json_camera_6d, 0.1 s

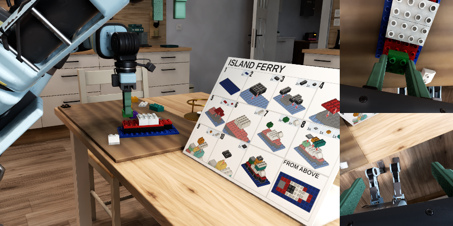R -5 -192 637, 0 97 25, 35 23 -91, 110. L -137 -12 1063, 0 97 25, 24 24 -94, 30. Base. Camera 341, 0 -97 -25
{"right": {"position": [-0.005, -0.192, 0.637], "rotation": [0.937, -0.082, 0.341, 0.350, 0.233, -0.907], "gripper": 0.110}, "left": {"position": [-0.137, -0.012, 1.063], "rotation": [0.970, -0.057, 0.235, 0.242, 0.239, -0.940], "gripper": 0.030}, "base": [0.000, 0.000, 0.000]}

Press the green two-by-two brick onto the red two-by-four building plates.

{"right": {"position": [-0.005, -0.193, 0.638], "rotation": [0.937, -0.083, 0.341, 0.350, 0.233, -0.907], "gripper": 0.110}, "left": {"position": [-0.136, -0.004, 1.060], "rotation": [0.974, -0.051, 0.219, 0.224, 0.241, -0.944], "gripper": 0.019}, "base": [0.000, 0.000, 0.000]}
